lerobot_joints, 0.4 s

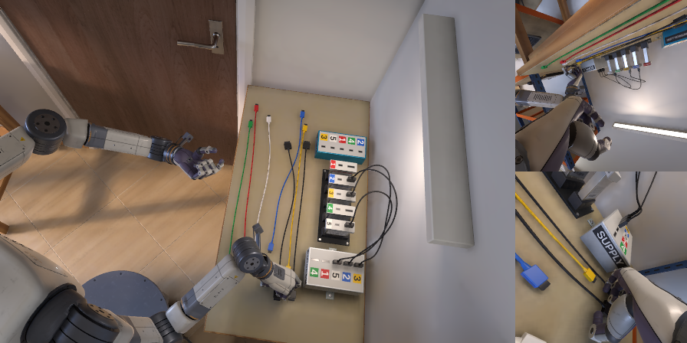R joints 5 9 22 108 -30 -97 31, 393 -500 798, -29 -12 -95, 39 -92 -1, 23, tips 16 21 106, 17 73 107, 6 44 74, -10 40 66, -22 39 59. L joints 69 5 -114 53 50 61 -122, 591 -169 989, 28 -57 77, 32 81 49, 11, tips 15 -29 124, 15 -65 125, 6 -44 74, -10 -40 66, -21 -39 59. Torso joints 703. Base. Camera 207 -480 2000, 37 17 -91, 50 -86 4
{"right_j1.pos": 4.5, "right_j2.pos": 9.1, "right_j3.pos": 21.7, "right_j4.pos": 107.6, "right_j5.pos": -30.4, "right_j6.pos": -97.2, "right_j7.pos": 30.5, "right_grip.pos": 24, "right_thumb_x.pos": 16.3, "right_thumb_y.pos": 20.7, "right_thumb_z.pos": 106.5, "right_index_x.pos": 16.6, "right_index_y.pos": 73.1, "right_index_z.pos": 107.4, "right_middle_x.pos": 5.9, "right_middle_y.pos": 43.7, "right_middle_z.pos": 74.0, "right_ring_x.pos": -9.7, "right_ring_y.pos": 40.3, "right_ring_z.pos": 66.1, "right_little_x.pos": -21.6, "right_little_y.pos": 39.4, "right_little_z.pos": 59.5, "left_j1.pos": 68.6, "left_j2.pos": 4.6, "left_j3.pos": -114.1, "left_j4.pos": 53.2, "left_j5.pos": 49.6, "left_j6.pos": 61.2, "left_j7.pos": -122.1, "left_grip.pos": 11, "left_thumb_x.pos": 15.3, "left_thumb_y.pos": -28.6, "left_thumb_z.pos": 124.2, "left_index_x.pos": 15.3, "left_index_y.pos": -64.9, "left_index_z.pos": 125.1, "left_middle_x.pos": 5.8, "left_middle_y.pos": -43.7, "left_middle_z.pos": 74.5, "left_ring_x.pos": -9.9, "left_ring_y.pos": -40.3, "left_ring_z.pos": 65.7, "left_little_x.pos": -21.1, "left_little_y.pos": -39.4, "left_little_z.pos": 59.2, "t1.pos": 703.2, "forward.pos": 0.0, "left.pos": 0.0, "turn_left.pos": 0.0}

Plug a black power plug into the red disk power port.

{"right_j1.pos": 0.9, "right_j2.pos": 12.4, "right_j3.pos": 21.0, "right_j4.pos": 109.6, "right_j5.pos": -26.3, "right_j6.pos": -98.2, "right_j7.pos": 33.0, "right_grip.pos": 24, "right_thumb_x.pos": 16.2, "right_thumb_y.pos": 20.5, "right_thumb_z.pos": 106.5, "right_index_x.pos": 16.0, "right_index_y.pos": 72.6, "right_index_z.pos": 107.4, "right_middle_x.pos": 6.0, "right_middle_y.pos": 43.7, "right_middle_z.pos": 74.1, "right_ring_x.pos": -9.8, "right_ring_y.pos": 40.4, "right_ring_z.pos": 66.2, "right_little_x.pos": -21.2, "right_little_y.pos": 39.7, "right_little_z.pos": 58.7, "left_j1.pos": 68.6, "left_j2.pos": 4.7, "left_j3.pos": -114.1, "left_j4.pos": 53.3, "left_j5.pos": 49.7, "left_j6.pos": 61.1, "left_j7.pos": -122.1, "left_grip.pos": 11, "left_thumb_x.pos": 15.5, "left_thumb_y.pos": -28.7, "left_thumb_z.pos": 124.2, "left_index_x.pos": 14.9, "left_index_y.pos": -64.9, "left_index_z.pos": 125.0, "left_middle_x.pos": 5.7, "left_middle_y.pos": -43.7, "left_middle_z.pos": 74.6, "left_ring_x.pos": -10.0, "left_ring_y.pos": -40.0, "left_ring_z.pos": 65.1, "left_little_x.pos": -21.6, "left_little_y.pos": -39.5, "left_little_z.pos": 58.5, "t1.pos": 703.0, "forward.pos": 0.0, "left.pos": 0.0, "turn_left.pos": 0.0}
